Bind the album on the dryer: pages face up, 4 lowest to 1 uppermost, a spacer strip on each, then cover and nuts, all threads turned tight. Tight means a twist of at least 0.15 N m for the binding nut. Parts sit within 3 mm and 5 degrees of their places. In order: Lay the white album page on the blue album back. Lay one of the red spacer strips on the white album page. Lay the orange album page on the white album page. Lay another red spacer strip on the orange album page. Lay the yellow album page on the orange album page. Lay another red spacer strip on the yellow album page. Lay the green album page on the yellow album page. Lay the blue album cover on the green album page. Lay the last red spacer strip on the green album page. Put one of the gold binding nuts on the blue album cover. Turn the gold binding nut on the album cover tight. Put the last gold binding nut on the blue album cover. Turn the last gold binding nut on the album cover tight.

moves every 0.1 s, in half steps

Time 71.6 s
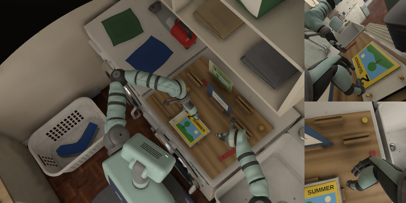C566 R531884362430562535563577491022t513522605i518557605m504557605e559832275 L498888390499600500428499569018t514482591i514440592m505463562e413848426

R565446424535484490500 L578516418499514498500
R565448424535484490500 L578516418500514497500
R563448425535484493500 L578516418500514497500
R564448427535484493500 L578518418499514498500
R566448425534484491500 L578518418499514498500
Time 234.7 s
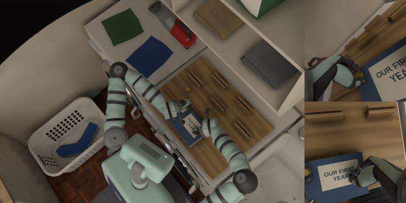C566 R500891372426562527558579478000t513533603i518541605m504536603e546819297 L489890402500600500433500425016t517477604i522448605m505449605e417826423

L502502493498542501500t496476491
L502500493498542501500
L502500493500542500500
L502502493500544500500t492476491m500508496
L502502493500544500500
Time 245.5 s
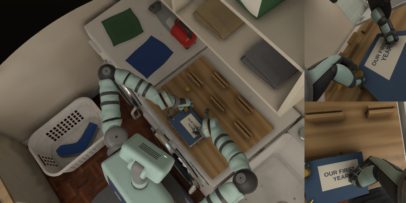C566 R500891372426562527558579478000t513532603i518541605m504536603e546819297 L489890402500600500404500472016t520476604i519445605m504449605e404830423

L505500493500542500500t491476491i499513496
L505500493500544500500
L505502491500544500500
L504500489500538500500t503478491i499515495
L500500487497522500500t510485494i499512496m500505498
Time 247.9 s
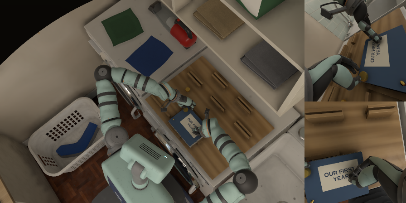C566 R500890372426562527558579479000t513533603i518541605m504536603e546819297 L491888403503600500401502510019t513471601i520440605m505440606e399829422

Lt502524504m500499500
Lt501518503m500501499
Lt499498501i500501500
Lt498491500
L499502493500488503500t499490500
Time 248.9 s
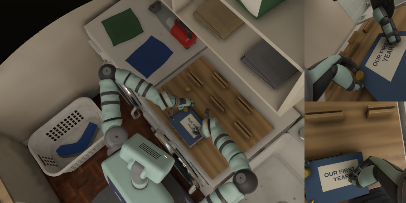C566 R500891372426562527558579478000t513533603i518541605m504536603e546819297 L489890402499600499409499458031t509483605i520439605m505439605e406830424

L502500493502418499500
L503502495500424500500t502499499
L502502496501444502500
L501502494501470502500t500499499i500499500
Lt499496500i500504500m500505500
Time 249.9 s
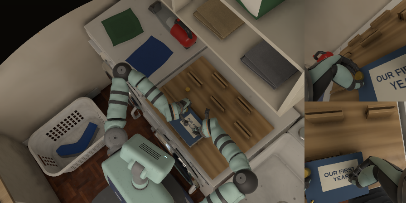C566 R500891372426562527558579478000t513532603i518541605m504536603e546819297 L489890401500600500448500414023t512481604i520445605m505447605e422828423

Li500504500m501500500
hold
Lt501495500i499501500m500503499
Lt501486497i499505498m499508497
Lt502481495i499507497m499510496
Lt501484495
Lt502483495i499508497m500510496
Li498509498
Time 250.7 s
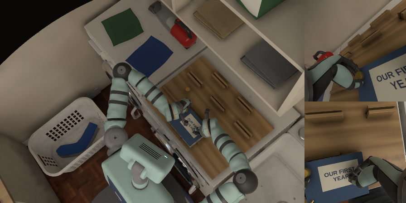C566 R500891372426562527558579478000t513532603i518541605m504536603e546819297 L489890401500600500448500414018t512478604i520447605m505448605e422828423

L503500495500512500500t502483495
L503500495500528500500t502482495m499511496e445506505
L502500496500538500500
L501500494500542500500
L501502494500542500500
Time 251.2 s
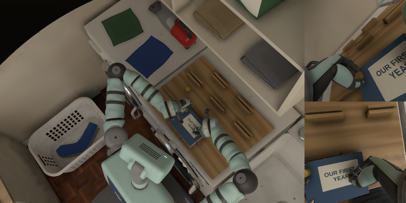C566 R500891372426562527558579478000t513533603i518541605m504536603e546819297 L489890401500600500428500431017t515478604i520447605m505450605e414829424

L502502496498542501500t498484495i499508497m500508496
L503502495498542501500t497482494i499510497m500509496
L502500493500542500500t497479493i499511496m500509495
L502500493500542500500t496477492i498512496m500510495
L502500493500542500500
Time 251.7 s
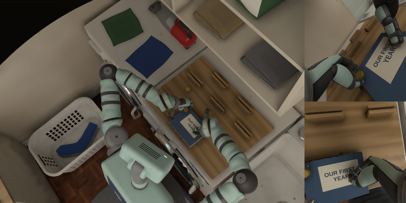C566 R500891372426562527558579478000t513533603i518541605m504536603e546819297 L489890402500600500407500464016t513477604i520447605m504451605e405830423

L504500492500542500500i498513495
L503502490498544501500
L503500490498532501500t506479492i498516494m500508496
Lt509483494i498518494m500506498
Lt509485495i498514496m500506498
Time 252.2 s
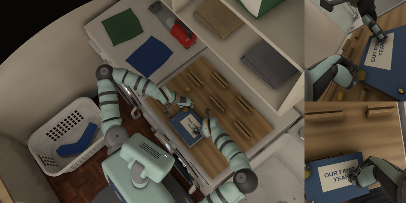C566 R500891372426562527558579478000t513532603i518541605m504536603e546819297 L490890403500600500400500493001t505467601i520449605m504458602e401830423

L498502484498502501500
Lt509485495i498514495m500508497
hold
L499504486498500501500t510485495i498516495m499509496
L498504484t509489497i498513496m498506497
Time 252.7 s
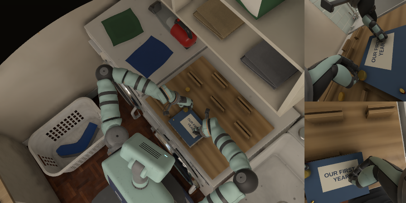C566 R500891372426562527558579478000t513532603i518541605m504536603e546819297 L490890403500600501400501493000t505465601i521449606m506458604e401830423

Lt508501501i499503498m500496500
Lt507514503i500493499m500485501
Lt507517503i500491499m500484501
Lt509519503i500491499m500484501
Lt511519503i499495500m500492500
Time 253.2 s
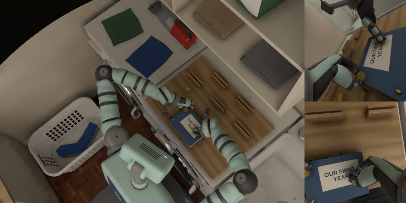C566 R500890372426562527558579478000t513532603i518541605m504536603e546819297 L490890401500600500400500494025t509479604i521441605m505441605e400830423

Lt508511501m500497500
Lt501501500
Lt498496500m500501500
Lt497495500
L501502494500488500500
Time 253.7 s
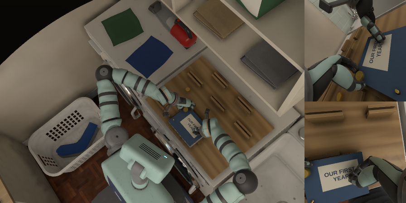C566 R500891372426562527558579478000t513532603i518541605m504536603e546819297 L490890401500600500400500494033t514484604i520439605m505439605e401830423

L501502494500472500500
L501502494501450502500
L501502494501428502500
L502502496500418500500e537496504
L502502496500414500500
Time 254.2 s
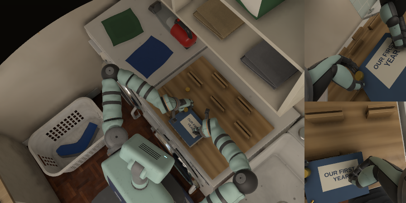C566 R500891372426562527558579478000t513533603i518541605m504536603e546819297 L489890401500600500417500445031t512483604i520439605m505439605e409830424

L501500494500418500500
L501500494500424500500
L502500496501444502500
L502502496501470502500
L501502494501488502500t500495500i500505500m500504500
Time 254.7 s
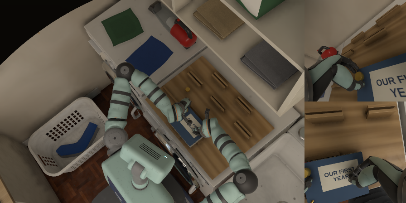C566 R500891372426562527558579478000t513532603i518541605m504536603e546819297 L489890401500600500461500408031t512483604i520439605m505439605e426826422

hold
Li500505500m500504500
Lt500495500i500505500m500504500
Lt500501500i500505500m500504500
Lt500501500i500505500m500504500
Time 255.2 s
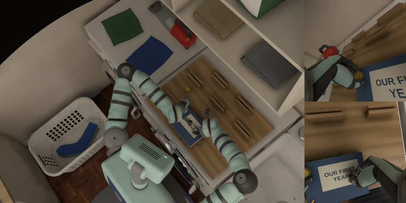C566 R500891372426562527558579478000t513533603i518541605m504536603e546819297 L489890401500600500462500408021t512479605i520446606m505445605e427826422

Li500500499m500505500
Lt501491498i500503499m500502499
Lt502482495i499507497m500505497
Lt502477493i498510497m500507496
Lt501482495i499508498m500506497
Lt501483495i499509498
L500500497500510500500
L502500496500528500500t501482494i498509497m499507497
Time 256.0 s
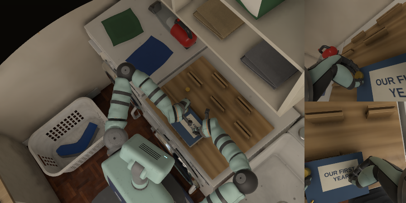C566 R500891372426562527558579478000t513532603i518541605m504536603e546819297 L489890401500600500459500409018t513477604i521447606m505447604e426826422

L502502496500540500500t501479493i498511496m499508497
L500502497499542498500t500477492i498512496m500509497
L500500497500542500500m500509496
L500500497500542500500t498477491
L502502496500542500500i498513495
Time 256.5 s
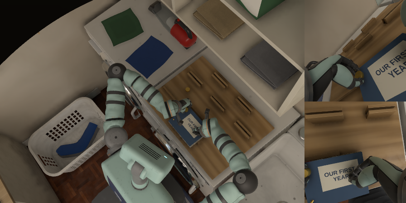C566 R500891372426562527558579478000t513533603i518541605m504536603e546819297 L489890401500600500428500431016t515476604i521447606m505448604e414830424

L502502496500542500500
L502500496498542501500
L503500495498542501500
L503502495500542500500
L503502495500544500500t494478492m501508497
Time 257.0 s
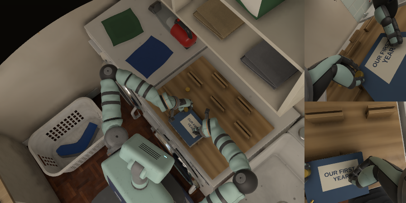C566 R500890372426562527558579478000t513533603i518541605m504536603e546819297 L489890401500600500407500464016t518476604i522446605m504448604e405831424

L503500495499532498500
L502500493499514498500
hold
hold
Lt498484495i497510497m500504498
Lt499495499i499503499m500501499
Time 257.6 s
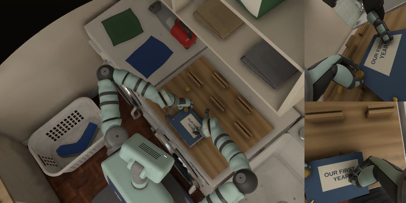C566 R500890372426562527558579478000t513533603i518541605m504536603e546819297 L489890402501600500403501477016t513476604i522445606m504449604e402831423

Lt500501500i500499500m500499500
Lt500501500m500498500
Lt500501500i500498500m500499500
Lt501502500i500497500m500498500
Lt500505500i500494500m500494500
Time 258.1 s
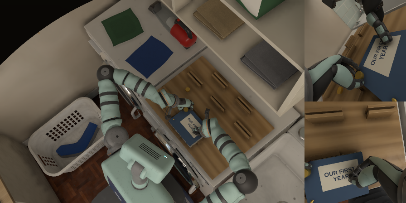C566 R500891372426562527558579478000t513533603i518541605m504536603e546819297 L489890401501600500403501478023t513479605i522443606m504446605e402831423

Li499495500m501492500
Lt500503500
Lt500501500i499499500m501497501
Li499500500
hold
hold
Lt500499500
hold
L502502496
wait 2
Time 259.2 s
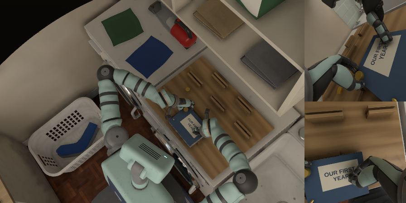C566 R500891372426562527558579478000t513533603i518541605m504536603e546819297 L489890401501600500403501478031t513482604i520439606m505439605e402831423

L502502496500486503500e488492497
L502502496500466503500
L502502493500446500500
L502502493500432500500
L503502495500430500500m501500500
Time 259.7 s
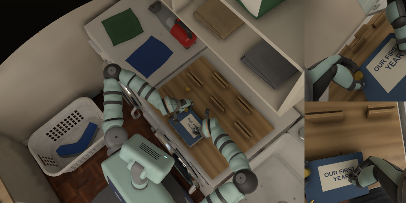C566 R500891372426562527558579478000t513533603i518541605m504536603e546819297 L490890401500600500422500438031t513482604i520439605m505439605e410830424

L503502495500438500500
L502502496500462500500
L501502494500482500500t500497500i500503500m500503500
L501502494t500495500i500506500m500505500
Lm499505500
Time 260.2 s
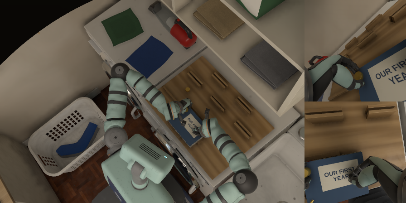C566 R500891372426562527558579478000t513532603i518541605m504536603e546819297 L490890401500600500440500420025t513480605i520442606m506442605e419829424

Lt500495500i500506500m500505500
Lt500495500i500506500m500505500
Lt500495500i500506500m500505500
Lt500493499i499504499m500503499
Lt502481494i498508497m499508496
Lt503470487i498513494m499513493
Lt504468486i498515494m499514493
Lt504468486i497516494m499516493
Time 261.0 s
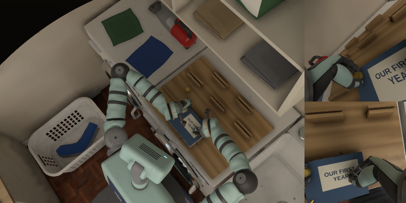C566 R500891372426562527558579478000t513533603i518541605m504536603e546819297 L490890401500600500439500421016t512476604i521448605m505447605e419829424

hold
Li497516494
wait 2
L500502497500512500500
L500502497501526502500
L500502497501532502500
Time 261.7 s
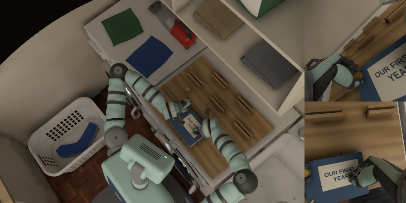C566 R500891372426562527558579478000t513532603i518541605m504536603e546819297 L490890401500600500432500427015t513476605i521449605m503447605e417830424

L500502497500532500500
L502502496500532500500
L502502496500532500500
L502502496500532500500
L502502496500532500500
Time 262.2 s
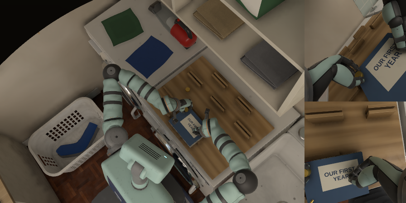C566 R500890372426562527558579478000t513532603i518541605m504536603e546819297 L490890401500600500413500450015t518476605i521448605m503449605e408831424

L502502496500532500500t497469485i496517493m502513493
L502502496500530500500
L503502495497518500500t494470486
hold
L504502492500502500500t491470486
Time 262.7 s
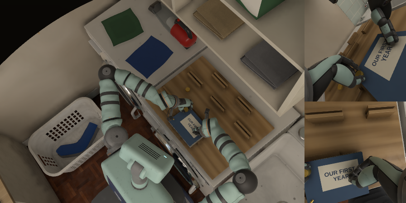C566 R500890372426562527558579478000t513533603i518541605m504536603e546819297 L489890402501600500405500468014t521475604i522447606m504449605e404831424

R501502494500500500500 L502500496501500502500
Lt490470486
R500502497
Lt488470486
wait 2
R499496496 Lt494484495i497510497m500507497
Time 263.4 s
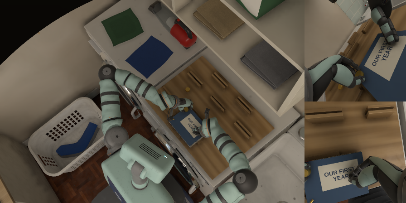C566 R500890372426562527558578478000t513533603i518541605m504537603e546819297 L489890402500600501406500467015t519475604i522447606m504449605e404831424

R499488496 Lt501500500i500501500m500501500
R502478496 Lt501500500i500499500m500499500
R502470496 Lt501501500i500498500m500498500
R499474496 L501498494t500501500i500498500m500497500
R498482497 L501492494t499502500i500497500m500497500
